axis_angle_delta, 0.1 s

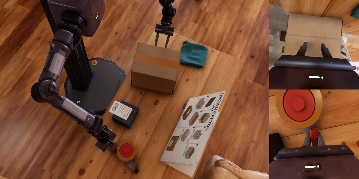R 363 -572 33, 24 -8 -97, -31 -95 0, 22. L 470 76 138, 3 -88 -48, 100 3 -1, 50. Base. Camera 593 -910 1624, -12 40 -91, 96 28 0

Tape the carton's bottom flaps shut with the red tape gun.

right position: 0.0 0.0 -0.4; rotation: -0.06 -1.00 -0.07 0.6; gripper: 1.2
left position: 0.0 0.0 0.0
base: 0.0 0.0 0.0
